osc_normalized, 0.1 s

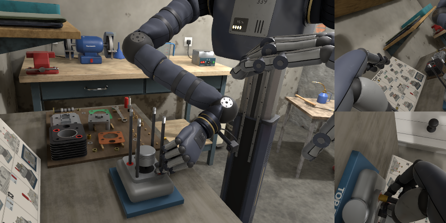R 494 1 936, 50 -65 -57, 79 61 -1, 0, tips 15 35 124, 17 54 125, 7 44 69, -9 40 62, -21 39 56. L 594 259 1190, 3 -64 -76, -4 76 -65, 96, tips 15 12 123, 21 -106 124, 4 -106 125, -13 -107 122, -28 -104 102. Base. Camera 895 335 1286, -72 -58 -36, -65 76 7

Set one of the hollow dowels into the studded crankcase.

[0.003, -0.002, 0.005, 0.000, 0.000, 0.000, 0.99, 0.006, 0.012, 0.000, 0.001, -0.010, -0.003, 0.000, 0.000, -0.012, 0.000, 0.000, 0.000, 0.000, 0.000, 0.000, 0.000, 0.000, 0.000, 0.000, 0.000, 0.000, -1.00, 0.000, 0.000, 0.000, 0.000, 0.000, 0.000, 0.000, 0.000, 0.000, 0.000, 0.000, 0.000, 0.000, 0.000, 0.000, 0.000, 0.000, 0.000]
